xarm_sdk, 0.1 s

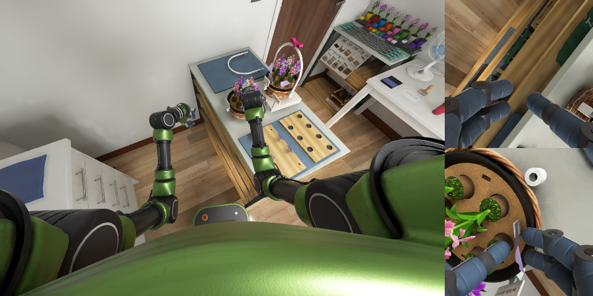R 668 -213 157, 34 -6 -94, -92 19 -34, 11, tips 0 -17 145, 12 12 146, -12 12 146. L 612 91 152, 33 -24 -91, 74 -53 41, 13, tips 0 16 145, 12 -14 146, -12 -15 146. Base. Camera 96 -8 804, 45 -6 -89, -13 -99 0
right.set_servo_cartesian([668.0, -212.8, 157.2, -160.1, 0.6, -101.7])
right.set_gripper_position(76)
right.move_thumb(0.0, -16.7, 144.9)
right.move_index(11.5, 11.6, 146.1)
right.move_middle(-11.5, 11.8, 146.3)
left.set_servo_cartesian([611.9, 90.8, 151.9, 155.6, 0.3, 54.7])
left.set_gripper_position(90)
left.move_thumb(0.0, 15.8, 145.3)
left.move_index(11.5, -14.5, 146.3)
left.move_middle(-11.5, -14.7, 146.2)
base.move(0.0, 0.0, 0.0)

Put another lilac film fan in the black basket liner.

right.set_servo_cartesian([668.0, -212.9, 157.3, -160.1, 0.6, -101.7])
right.set_gripper_position(87)
right.move_thumb(0.0, -15.3, 144.9)
right.move_index(11.5, 14.0, 146.1)
right.move_middle(-11.5, 14.2, 146.3)
left.set_servo_cartesian([611.9, 90.7, 151.8, 155.6, 0.3, 54.7])
left.set_gripper_position(95)
left.move_thumb(0.0, 16.4, 145.3)
left.move_index(11.5, -14.8, 146.4)
left.move_middle(-11.5, -15.1, 146.4)
base.move(0.2, 0.2, 0.0)
